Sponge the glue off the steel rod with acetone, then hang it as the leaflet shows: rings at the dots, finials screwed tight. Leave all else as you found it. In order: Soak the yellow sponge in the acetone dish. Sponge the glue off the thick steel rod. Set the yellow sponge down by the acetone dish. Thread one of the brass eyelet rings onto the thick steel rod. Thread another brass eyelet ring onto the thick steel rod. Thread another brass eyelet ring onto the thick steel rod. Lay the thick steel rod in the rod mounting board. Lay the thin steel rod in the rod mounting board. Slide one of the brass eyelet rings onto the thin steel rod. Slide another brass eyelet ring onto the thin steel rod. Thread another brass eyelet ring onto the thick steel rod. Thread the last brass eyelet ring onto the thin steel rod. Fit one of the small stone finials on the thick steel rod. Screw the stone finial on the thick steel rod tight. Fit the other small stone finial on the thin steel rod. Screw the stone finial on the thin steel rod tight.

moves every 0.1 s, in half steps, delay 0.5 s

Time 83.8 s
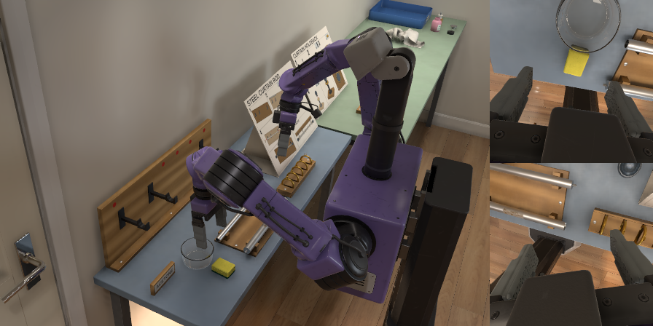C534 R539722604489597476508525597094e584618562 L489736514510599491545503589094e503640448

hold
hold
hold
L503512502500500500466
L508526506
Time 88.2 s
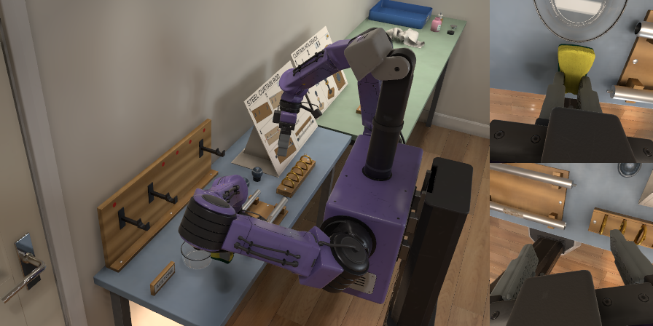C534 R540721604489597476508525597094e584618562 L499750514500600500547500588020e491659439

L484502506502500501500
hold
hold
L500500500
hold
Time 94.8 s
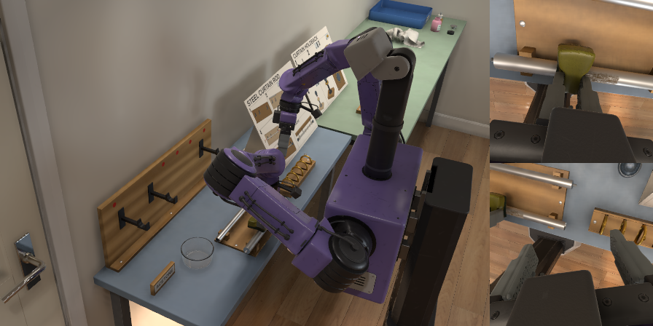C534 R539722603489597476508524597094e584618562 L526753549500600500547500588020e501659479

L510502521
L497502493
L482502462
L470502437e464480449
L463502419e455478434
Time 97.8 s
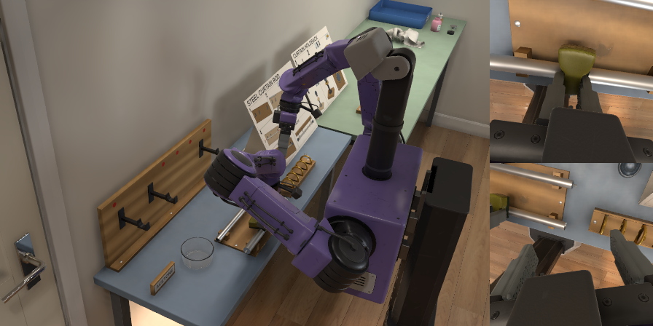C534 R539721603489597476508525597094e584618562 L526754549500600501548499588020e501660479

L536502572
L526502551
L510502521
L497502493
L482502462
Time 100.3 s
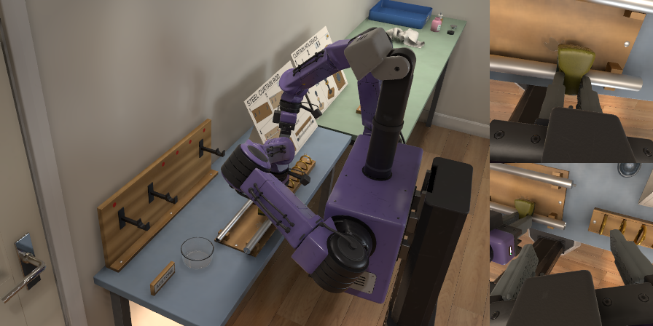C534 R540722604489597476508524597094e584618562 L534754566500600500548500588020e509665493

L476502446
L485502468
hold
hold
hold
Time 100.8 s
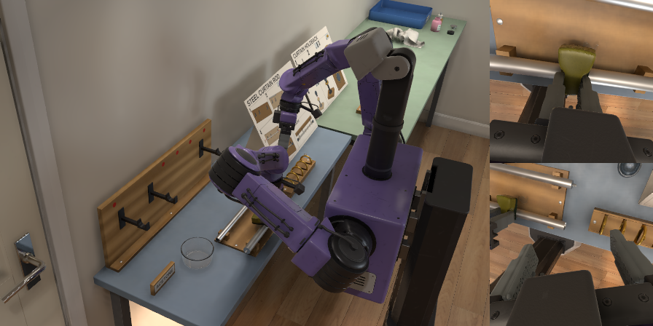C534 R539722604489597476508525597094e584618562 L528754553500600501547499588020e503661484

hold
hold
L499486497
L496472492
L480456469e489476456
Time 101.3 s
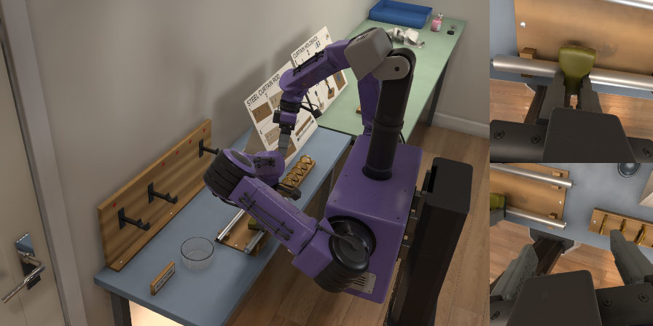C534 R540722604489597476508525597094e584618562 L526754548500600501548500588020e500659478

L456454439e476474424
L432466404e466478390
L414484377e464486367
L407504363e466500354
L409518364e473512357
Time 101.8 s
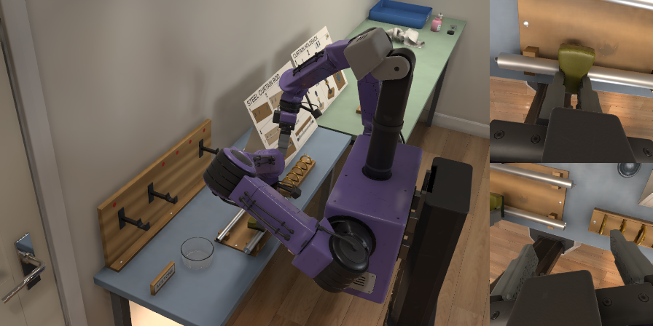C534 R539722604489597476508525597094e584618562 L525751547500600500548500588020e500658477

L424532387e480522383
L443546413e485530418
L465560448e485534461
L482568473e486536496
L495566489e487532513
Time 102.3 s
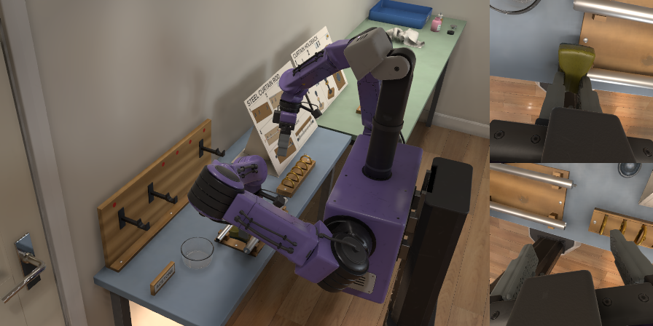C534 R539722604489597476508525597094e584618562 L513746530500600501547499588020e494654456

L499556497e489528517
L501536498
L500518500500500500540
hold
hold
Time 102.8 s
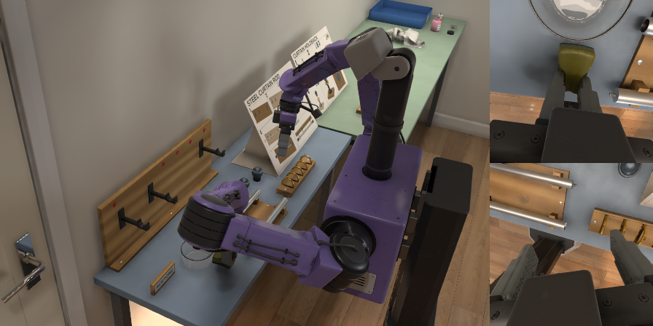C534 R539722604489597476508525597094e584618562 L501757513500600500548500588020e491660440

hold
hold
hold
R505512503504506498460 L500484500
R512528511509514494460 L502466501
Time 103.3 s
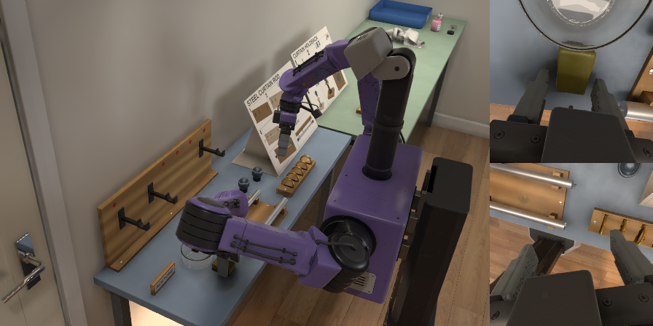C534 R539722604489597476508524597094e584618562 L501763513500600500548500588060e489664442

R525558520519530486460 L504434505500508500500e513468485
R536584529527544482470 L510414514500518500500e516464487
R541602532532550478500 L524416536500546500500e512474508
R540608530529548478500 L540432556500574500500e504488537
R530592523520534485500 L552454573500596500500e498506561
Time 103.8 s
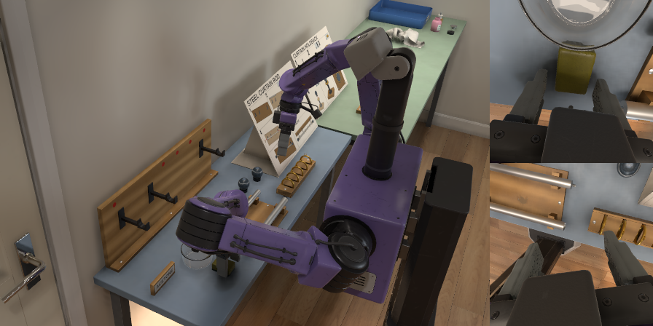C534 R540722604489597477510524597064e584618562 L501762513500600500548500588060e489664442

R517568514 L559466581500604500485e495516572
R508538506 L560476583500606500500e496524577
L561480582500606500500e499530581
R501504498 L559488581500606500500e502536583
L558496578500606500500e505540583
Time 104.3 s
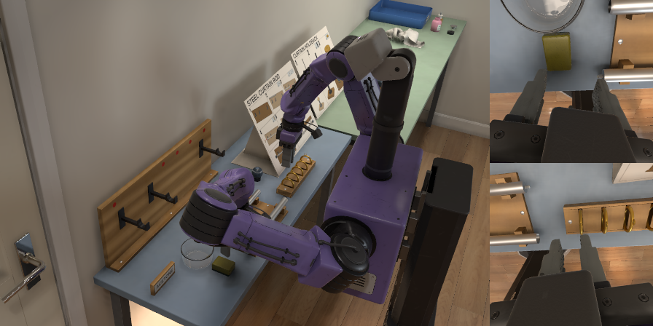C534 R546740609498600496539504592023e572623559 L505747518500600500569500572060e492658442

L553512575500600500500e507548582
L548526568501588498500e507552572
L534538547501562498500e505552554
L519542525
L504532508502512501500
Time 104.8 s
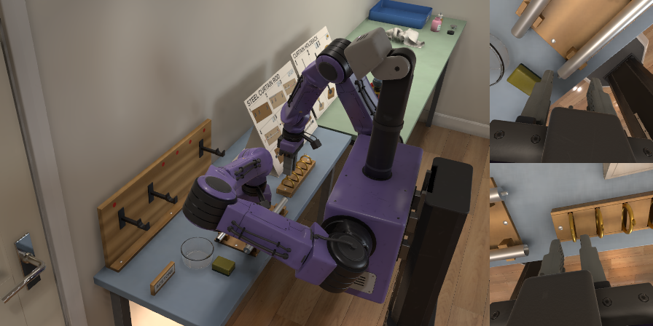C534 R548746610500600499544501590023e566626561 L517743535500600500600500506045e491662458

hold
L500508500
hold
hold
hold
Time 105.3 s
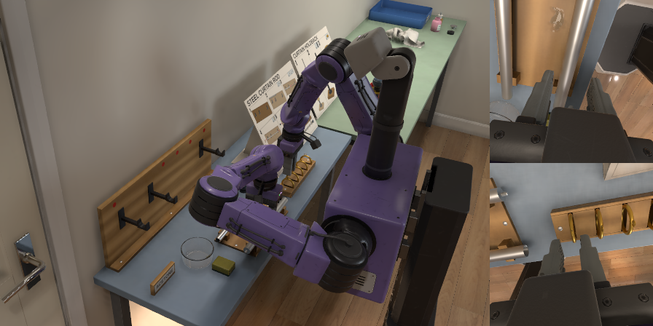C534 R548747610500600499544501590023e566626561 L525749546501600499591499459045e492672471

R501510498 L499512497
R501520498 L499526494500502500500
R501534498 L499544494
R500542500 L499556494e494534501
R500542500 L499556497
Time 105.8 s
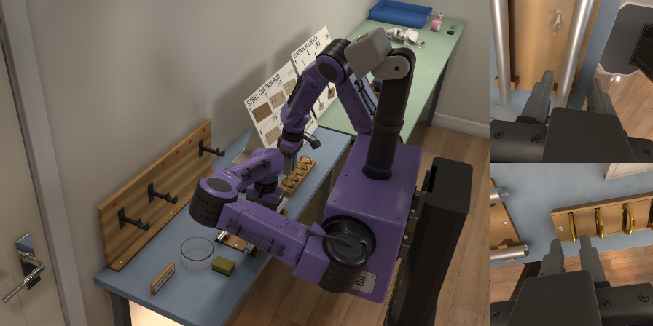C534 R548747610500600499544501590023e566626561 L525750546500600500591500459045e492673472

R500534500 L499548497
R500522500 L500530500
R501510498502500501500
R501504498
R501500498502500501476 L501500498500500500460
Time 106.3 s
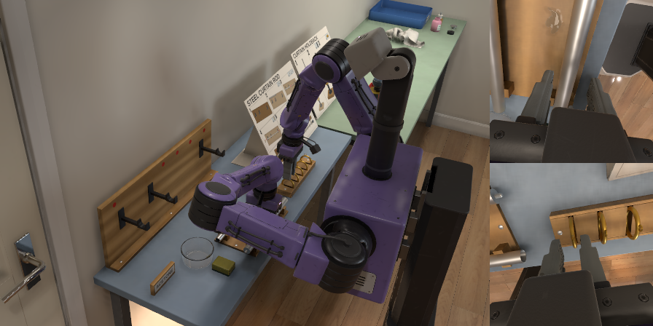C534 R548751610500600499544501590023e564627565 L524756545500600500591500458045e492676472

R500500500500500500500 L501500498500500500460
L500500500500500500460
L509502497499502497478
hold
hold
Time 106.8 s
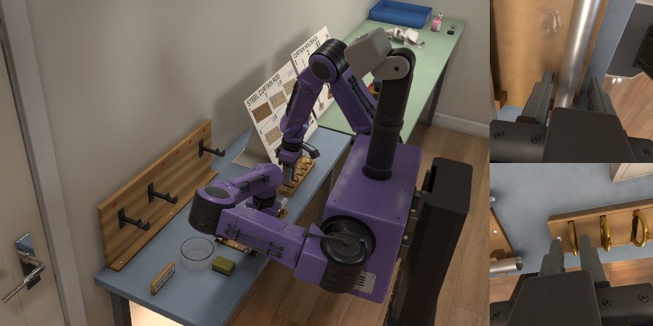C534 R548756610500600500544500590023e562629568 L524762545500600500591500458045e492680473

hold
hold
hold
L509488497
L508470496
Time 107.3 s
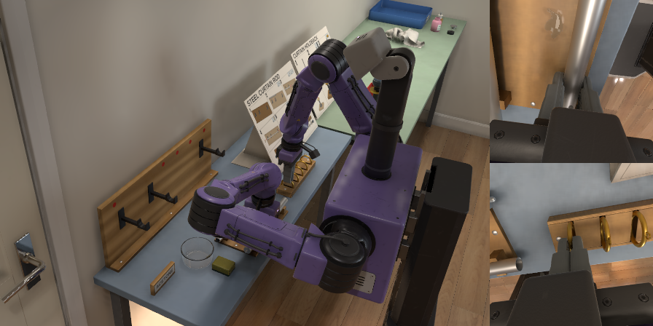C534 R548756610500600500544500590005e562629568 L523762545499600500590501456021e492680473

L497442493e496470481
L477418487e493460467
L437412479e486464445
R500498500 L401418467e483468426
R500488500 L374424458e482476416
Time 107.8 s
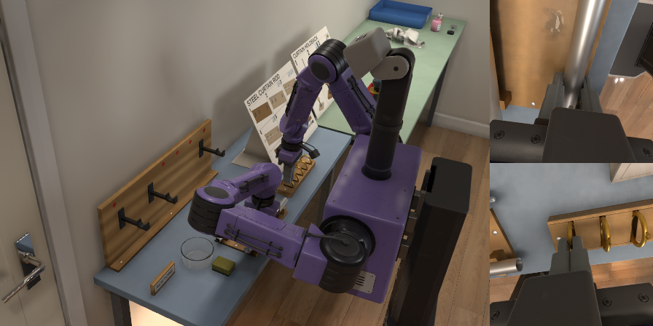C534 R548756610500600500544500590005e562629568 L523761545499600500590501456021e492680473

R498472499 L360428454500502500500e485480415
R495446497e519482450 L357430452e490484421
R488424492502500501500e527476431 L357430452e494486431
R468420483502500504500e533478426 L357432452e496490442
R447426471503500507500e540476437 L355432453499502502500e500492454
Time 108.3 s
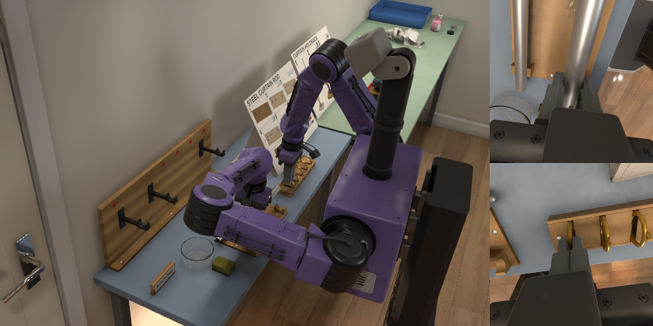C534 R548756610500600500544501590005e562629569 L517748542500600500590500457021e490673465

R426438463504500508500e541478457 L360444461
R417444459503500509500e542478473 L366458473
R413448458505502511500e540482484 L372474486
R412450455505502511500e537484491 L380488496
R410450454505500511500e531486497 L394500503
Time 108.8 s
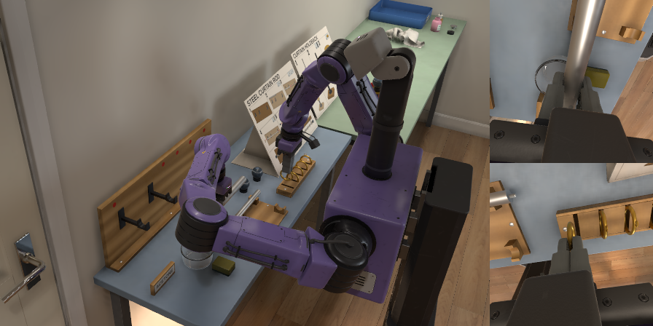C534 R545744609499600501544500590005e566625559 L485732532501600500590500456021e488670449

R410450454504500512500e525490502 L415510505
R412452455504500512500e520492506 L443522505
R417454459503500509500e514494507 L468530505502500501500
R431462466503500509500e508496506 L486536503
R449472475e504498508 L496532502
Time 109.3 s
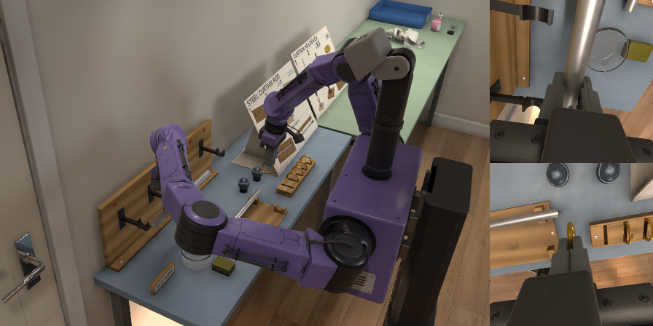C534 R528733600493600504545499589005e574622552 L459725528501600499590499455021e487671448

R471484485e503498507 L502526501
Re504500505 L506520499
hold
hold
hold
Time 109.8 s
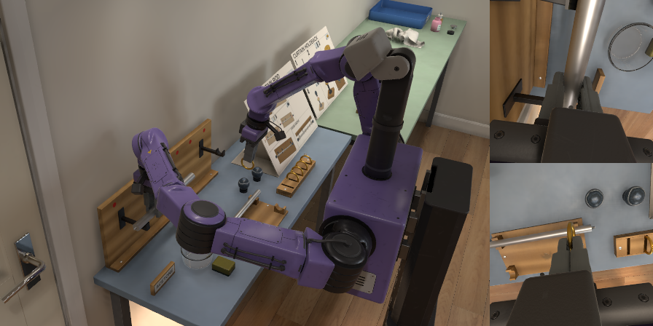C534 R512723592486599507545500590005e578620552 L449730528500600500590500455021e487675453

hold
hold
hold
R504496498
R505496496
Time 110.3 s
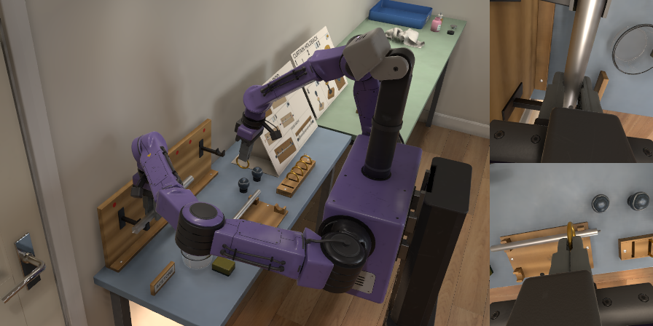C534 R509722591485599507545500590005e578620553 L448732529499600500590501455021e487676453

hold
hold
hold
hold
R502500497
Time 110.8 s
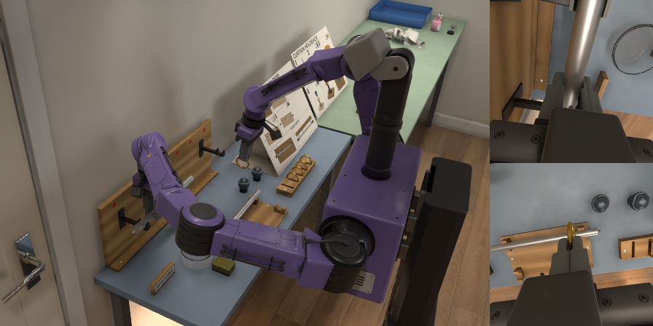C534 R509722591485599507545500590005e578620553 L448732529499600500590501455021e487676453

R504508491502498501500e503496509
R506518480502496501500e508494520
R508528470502492504500e512492532
R510534461502490504500e513494542
R510536453503488507500e513496552
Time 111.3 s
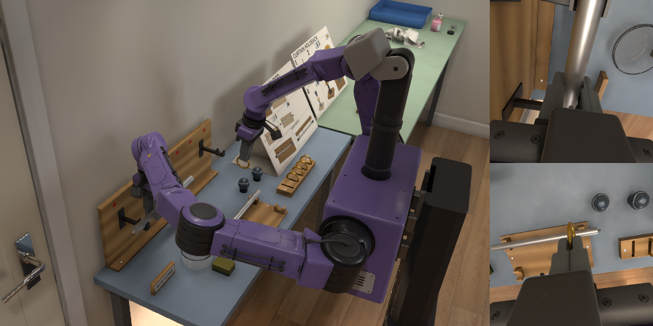C534 R509722590485599507545500590005e579620553 L448732529499600500590501455021e487676453

R506536451503486507500e512498561
R502532451503486507500e507502568
R495528453502486508500e504508573
R487520458502486508500e500514579
R480512465502488508500e497520587
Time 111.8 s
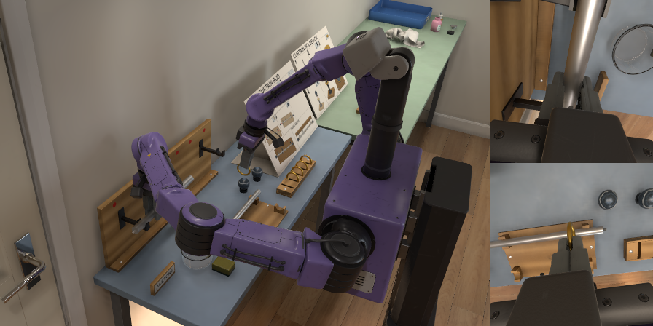C534 R510726587483598508541500591005e580619557 L448732529499600500589501455021e487676453

R470504473502492508500e493530599
R456494483502496508500e488544615
R442484493503502509500e485562630
R431472506504508512500e483580633
R426464520504516512500e482588620
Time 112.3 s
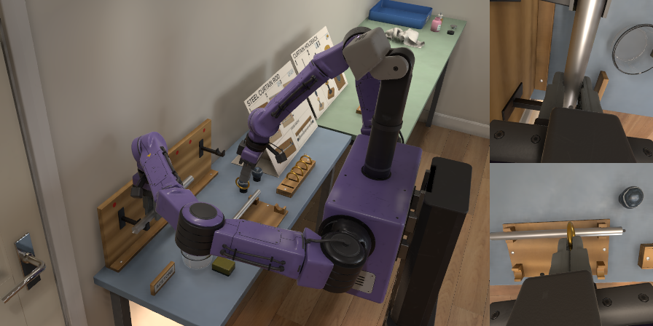C534 R510733577478597508532500595005e581620570 L448732529499600500589501455021e487676453

R428458531504520512500e483584597
R438456538503522509500e484572571
R451460537503520507500e486556549
R465468530502516504500e489538531
R481480518e492522516
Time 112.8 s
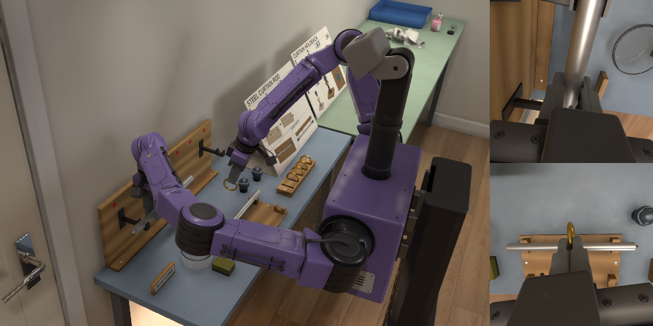C534 R499731574473596509531500595005e579629593 L448732529500600500589501455021e487676453

R492490509502506501500e496510507
hold
hold
hold
R496500495503500509500 L508504498
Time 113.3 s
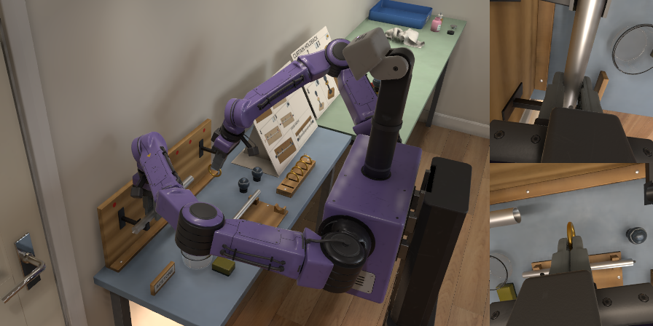C534 R488724581470594514543500590005e576643608 L448732529500600500589501455021e487676453

R487504494511500519500 L506504499
R474510492522500539500e495484482 L504504501
R462514489530500556500e482478469 L502502501
R451514479533498566500e465482459
R447512467531498564500e448490453
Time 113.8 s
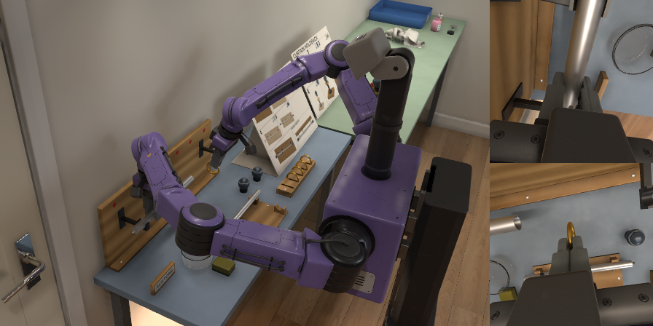C534 R487724582470594515545500589005e575644609 L448732529499600500589501455021e487676453

R456508458521496548500e446498454
R467504459e457502464
R481500471
hold
hold
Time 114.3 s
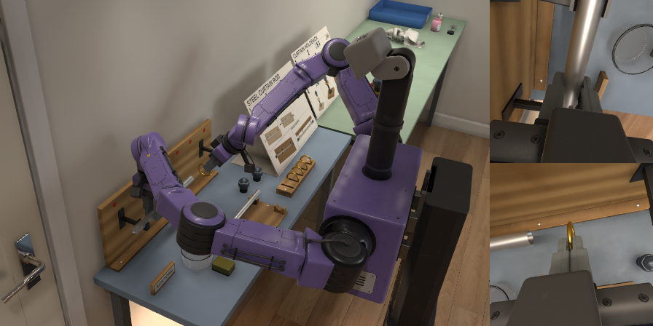C534 R480726581444577530546499589005e573641605 L448732529500600500589500455021e487677454

hold
hold
hold
hold
R499500502
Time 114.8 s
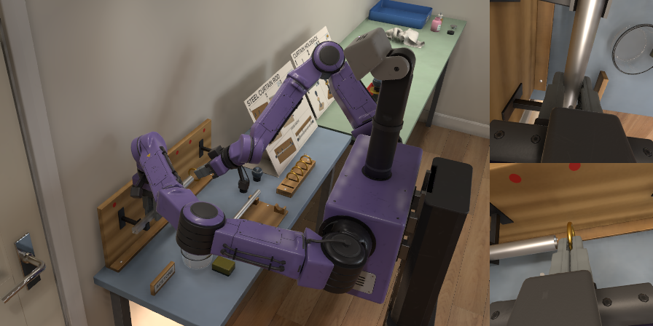C534 R475727575432564534545500589005e565641598 L448732529500600500589500455021e487677454

hold
hold
hold
hold
R495500489
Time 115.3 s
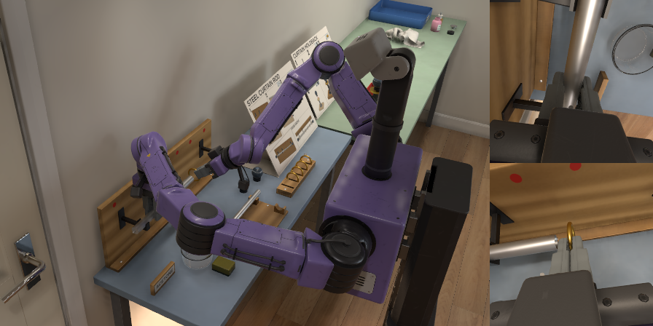C534 R475727574431564534545500590005e565641598 L448732529500600500589500455021e487677454

R490502476 L502502501
R478502454
R470500437
R463500427
R462500424e453508444
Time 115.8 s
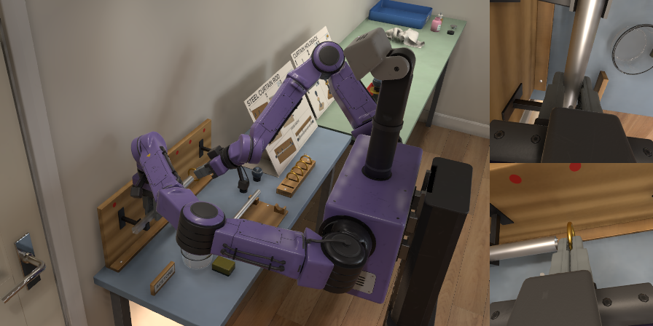C534 R474727575431564534545500589005e565641598 L448732529500600500589500455021e487677454

R469500436e461510454
R477500448e470510465
R488504468
R495508482
R499508494
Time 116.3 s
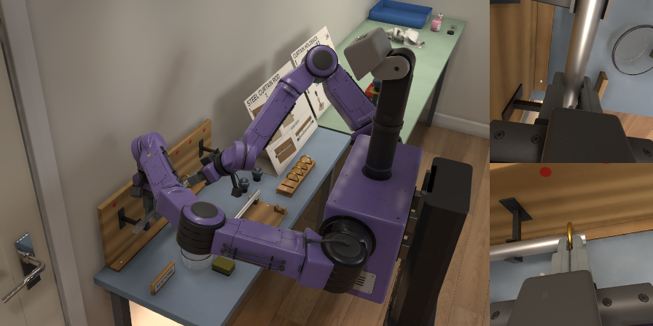C534 R469727565432564534545500589005e559641591 L448732529500600500590500455021e487677455

R500506500500500500510
R500502500500500500508
hold
hold
hold
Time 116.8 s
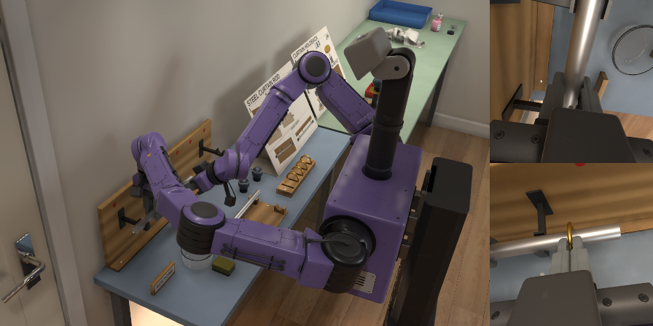C534 R466728556432564534545500589005e553643584 L448732529500600500589500455021e487676455

hold
hold
hold
R509492497
R522482493
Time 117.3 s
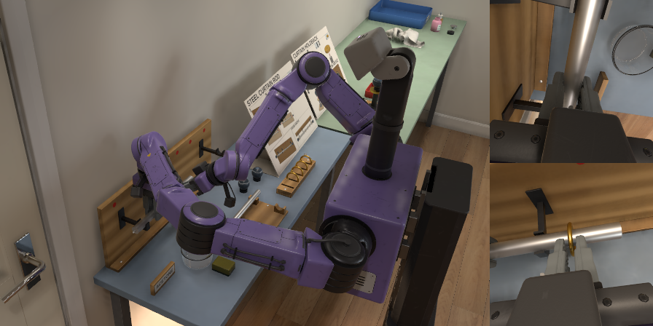C534 R465728556432564534545500589013e552643584 L448732529500600500589500455021e487676455

R547470491499500497500
R570466499497500493500e549464524
R598482527491502484500e570470554
R617504559488502475500e587482585
R628522586485500468500e602498607
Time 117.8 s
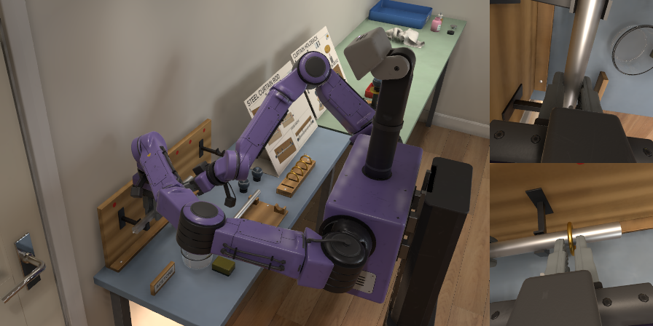C534 R466728556432564534545500589013e552643584 L448732529500600500589500455021e487676455

R632530598483500464500e615512616
R631532603481500463500e627528616
R629532606481502463500e635544610
R628532608481502463500e644560602
R627532609481502463500e649578591
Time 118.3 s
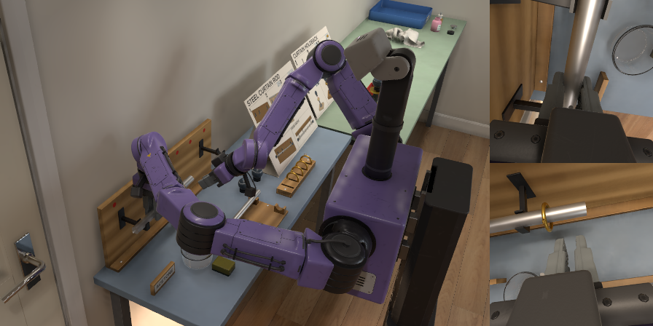C534 R483724560438572531545500589013e563637590 L448732529500600500589500455021e487677455

R627532609481500461500e654604582
R628532608481500461511e653658577
R627532605481500461500e652714564
R627534602481498461500
R628534603482498462500e613736497
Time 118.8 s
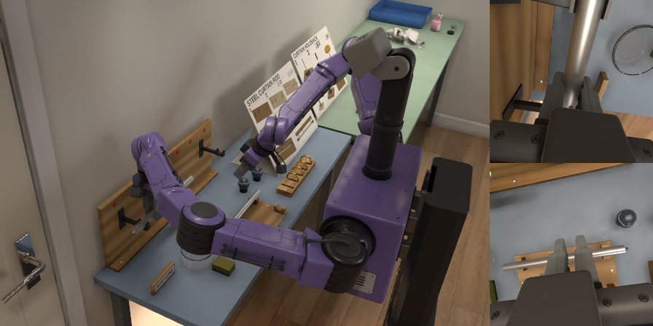C534 R506730580455586523545500589013e588643613 L448732529500600500589500455021e487677454

R628536600482498462500e591688469
R616544593487500465500
R597552578490502472500
R563554550495502479500
R534550525
